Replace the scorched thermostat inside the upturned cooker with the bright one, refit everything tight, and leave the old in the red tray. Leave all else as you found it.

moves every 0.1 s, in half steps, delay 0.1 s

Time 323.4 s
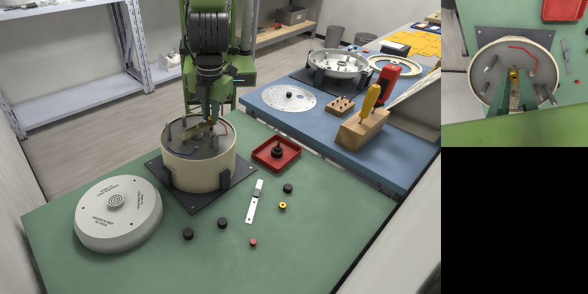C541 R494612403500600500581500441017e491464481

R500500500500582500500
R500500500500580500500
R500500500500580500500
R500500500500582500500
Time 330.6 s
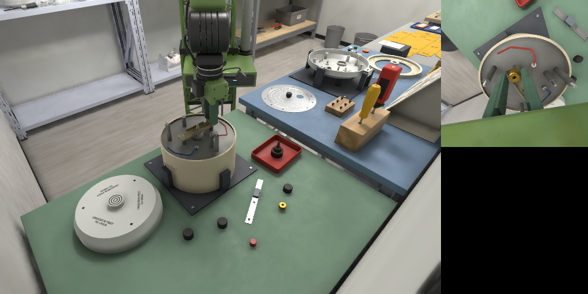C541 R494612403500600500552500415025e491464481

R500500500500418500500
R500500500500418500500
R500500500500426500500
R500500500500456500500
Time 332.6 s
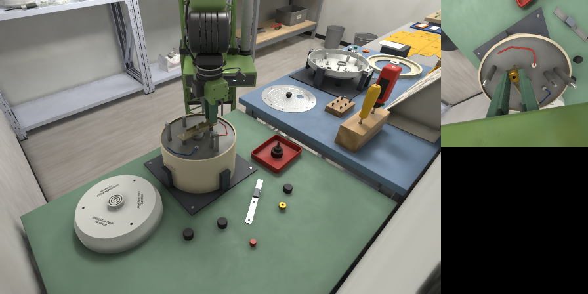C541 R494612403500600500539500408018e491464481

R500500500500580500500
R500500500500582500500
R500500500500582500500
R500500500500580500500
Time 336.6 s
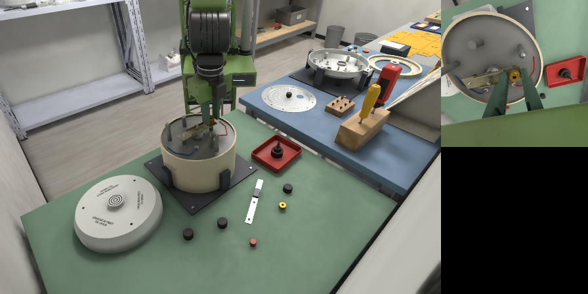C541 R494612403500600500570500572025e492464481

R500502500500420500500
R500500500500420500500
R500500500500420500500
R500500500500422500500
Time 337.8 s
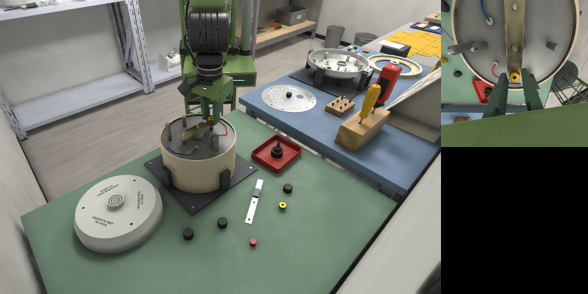C541 R494612403500600499413500550025e491464482

R500500500500422500500
R500500500500422502500
R500500500500420502500
R500500500500418500500
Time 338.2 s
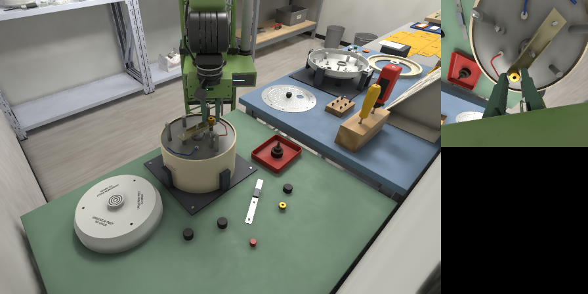C541 R494612403500600500400500492025e491464481

R500500500500418500500
R500500500500418500500
R500500500500418500500
R498500500500418500500
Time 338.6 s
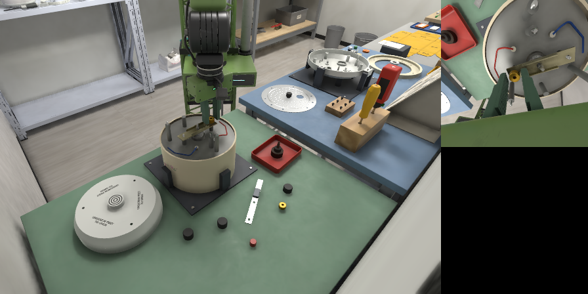C541 R494612403500600500424500435025e491464481

R500500500500418500500
R500500500500418500500
R500500500500418500500
R500500500500418500500
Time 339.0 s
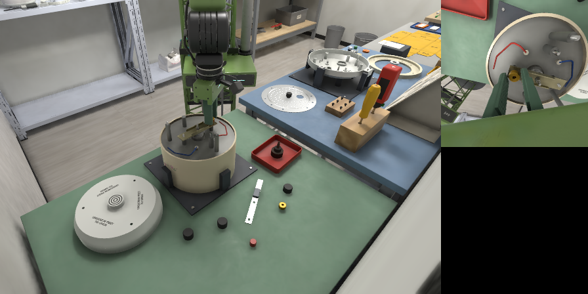C541 R494612403500600500476500403025e491464481

R500500500500418500500
R500500500500418500500
R500500500500418500500
R500500500500418502500
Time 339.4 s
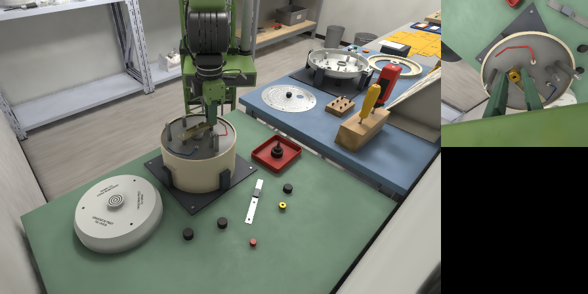C541 R494612403500600500538500407025e491464481

R500500500500418500500
R500500500500418500500
R500500500500418500500
R502500500500426500500
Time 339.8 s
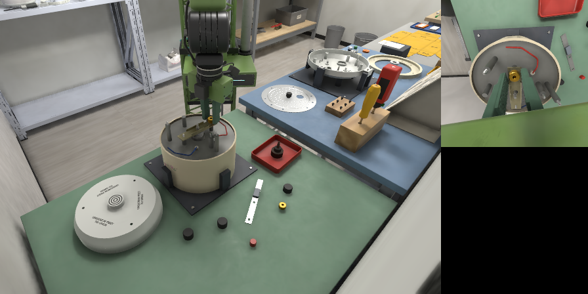C541 R494612403500600500585500447025e491464481

R500500500500456500500
hold
R500500500500498500500
hold
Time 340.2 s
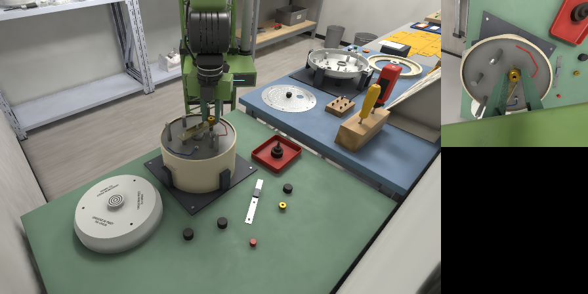C541 R494612403500600500598500480025e492464481

hold
R500500500500500500484
hold
hold
hold
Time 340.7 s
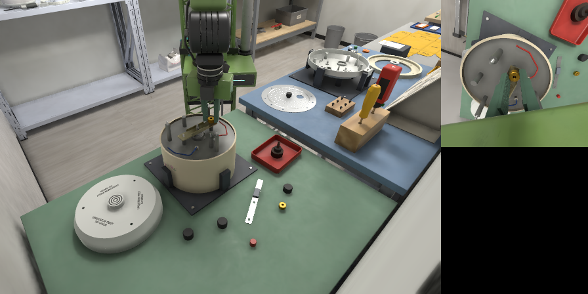C541 R494612403500600500598500480019e492464481

hold
hold
R500500500500508500500
R500500500500538500500
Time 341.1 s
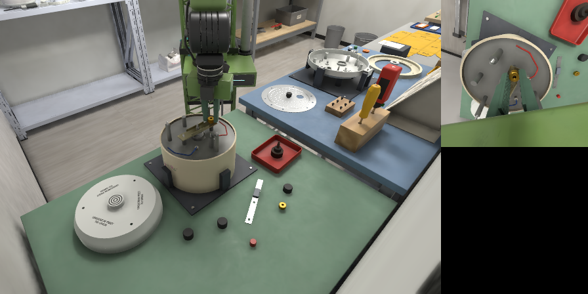C541 R494612403500600500598500480018e492464481

R500500500500568500500
R500500500500580500500
R500500500500580500500
R500500500500580500500
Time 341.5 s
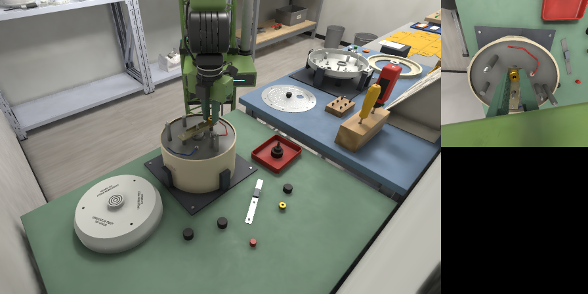C541 R494612403500600500581500441018e491464481

R500500500500582500500
R500500500500582500500
R500500500500582500500
R500500500500580500500
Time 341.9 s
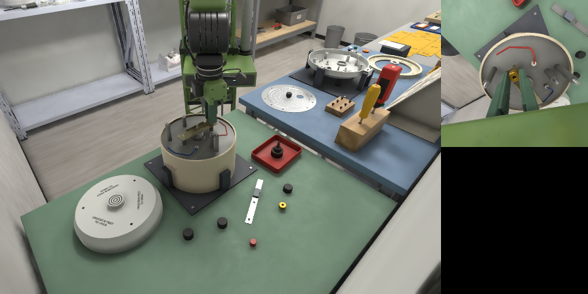C541 R494612403500600500532500405018e491464481

R500500500500580500500
R500500500500582500500
R500500500500582500500
R500500500500580500500
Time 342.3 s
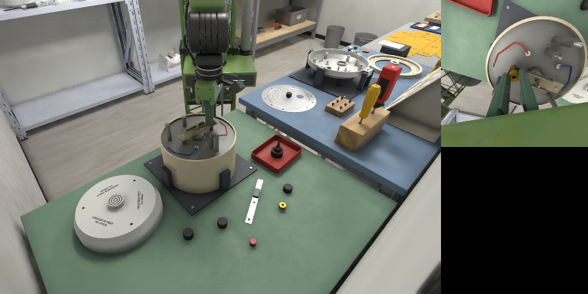C541 R494612403500600500471500404018e491464481

R500500500500580500500
R500500500500582500500
R500500498500582500500
R500500498500582500500
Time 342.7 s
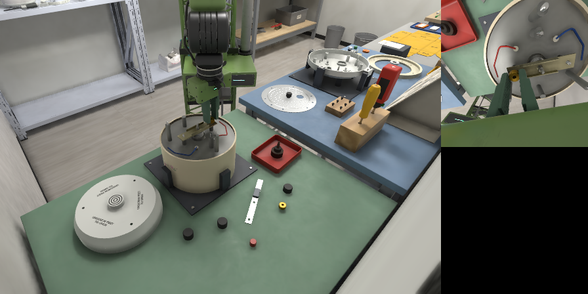C541 R494612403500600500421500439018e491464481

R500500498500582500500
R500500498500580500500
R500500498500580500500
R500500498500582500500
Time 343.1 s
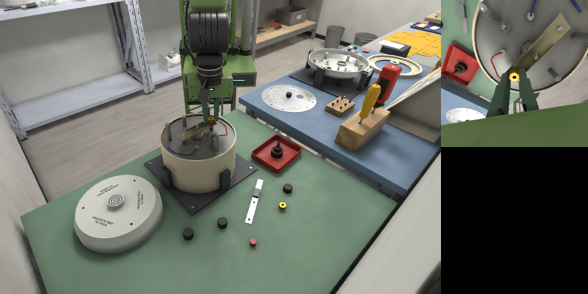C541 R494612403500600500400500496018e491464481

R500500498500582500500
R500500498500580500500
R500500498500580500500
R498500498500582500500
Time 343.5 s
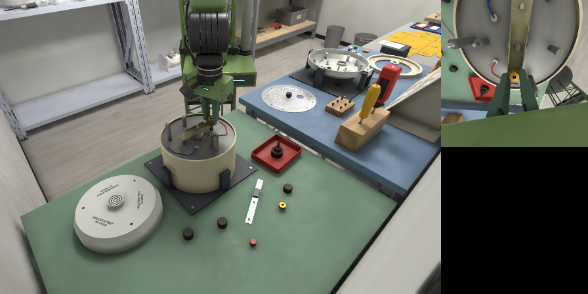C541 R494612403500600500416500555018e491464481

R498500498500582500500
R498500498500582500500
R498500500500580502500
R498500500500580502500
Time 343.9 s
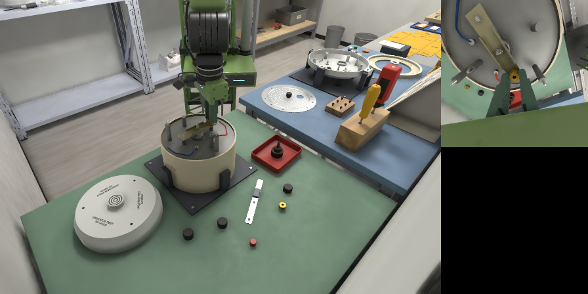C541 R495612403500600500464500593018e491464481

R498500500500582500500
R498500500500582500500
R498500500500582500500
R500500500500580500500
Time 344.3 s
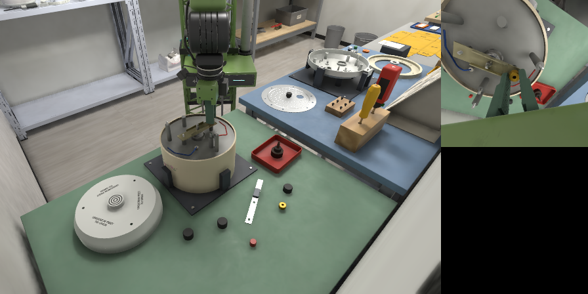C541 R494612403500600500524500597018e491464481

R500500500500580500500
R500500500500582500500
R500500500500582500500
R500500500500580500500
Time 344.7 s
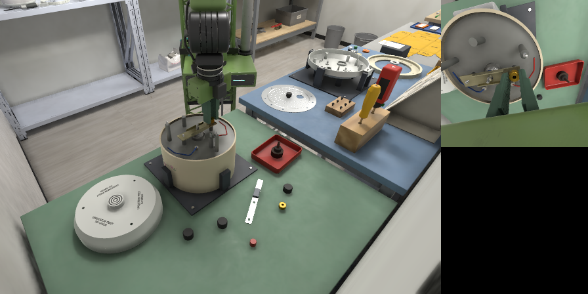C541 R494612403500600500576500565018e491464481

R500500500500560500500
R500500500500528500500
hold
hold
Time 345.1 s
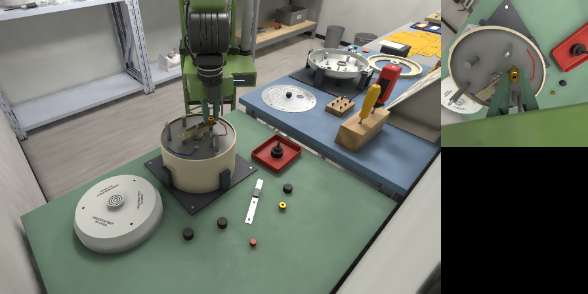C541 R494612403500600500596500528018e491464481

R500500500500488500510
R500498500500472500508
R500498500500448500500
R500500500500428500500
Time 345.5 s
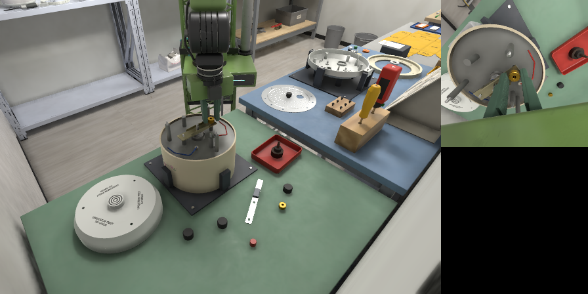C541 R494612403500600500593500537028e491464481

R500500500500420500500
R500500500500420500500
R500500500500420500500
R500500500500418500500
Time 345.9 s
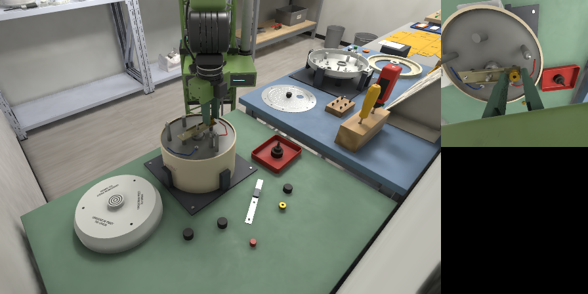C541 R494612403500600500558500581026e491464481

R500500500500418500500
R500500500500418500500
R500500500500418500500
R500500500500420500500
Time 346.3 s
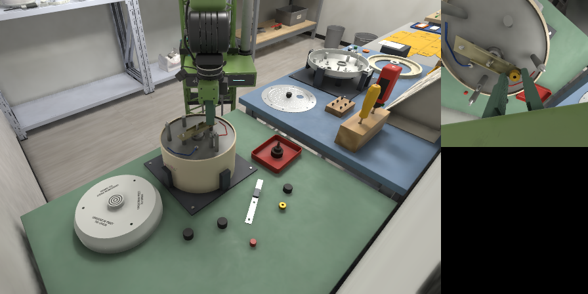C541 R494612403500600500500500600026e491464481

R500500500500420500500
R500500500500418500500
R500500500500418500500
R500500500500418500500
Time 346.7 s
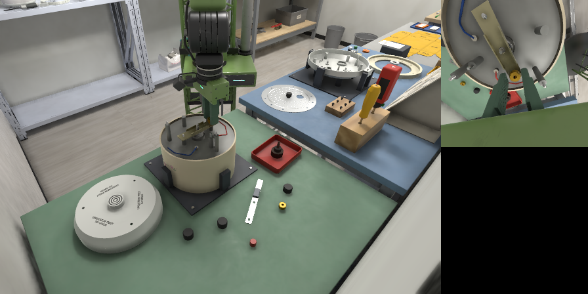C541 R494612403500600500442500581026e491464481

R500500500500418500500
R500500500500420500500
R500500500500420500500
R500500500500418500500
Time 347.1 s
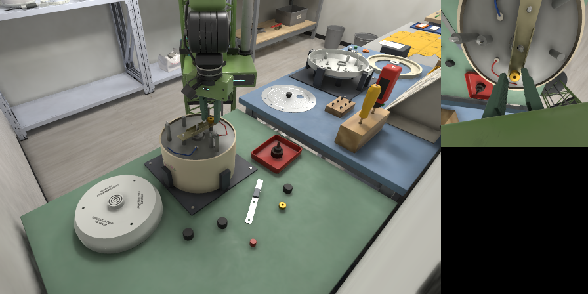C541 R494612403500600500405500532026e491464481

R500500500500418500500
R500500500500418500500
R500500500500418500500
R500500500500420500500
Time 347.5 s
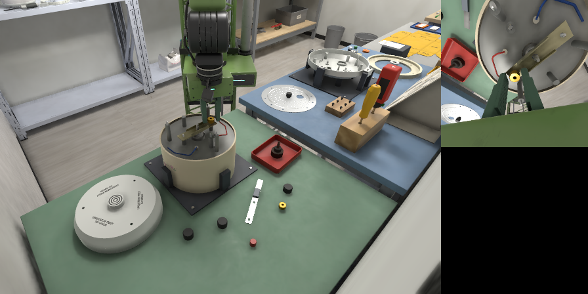C541 R494612403500600500404500471026e491464481

R500500500500420500500
R500500500500418500500
R500500500500418500500
R500500500500424500500
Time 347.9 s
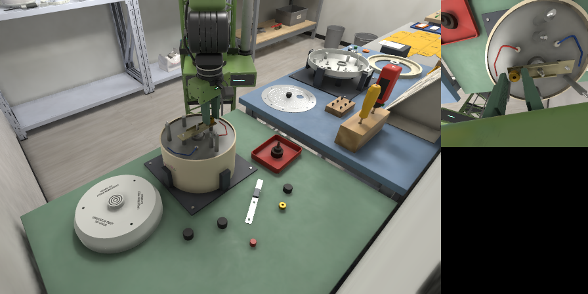C541 R494612403500600500439501421026e491464481

R500500500500454500500
R500500502500484500500
hold
R500500500
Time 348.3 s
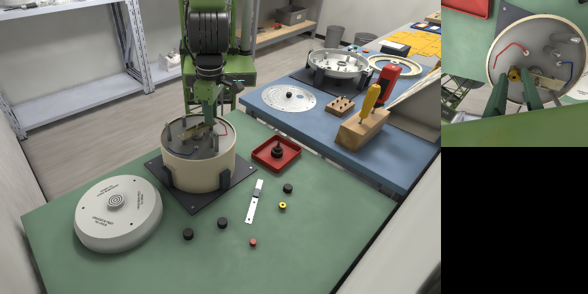C541 R494612403500600501471501404026e491464481

R500500498500500500474
R500500500
hold
hold
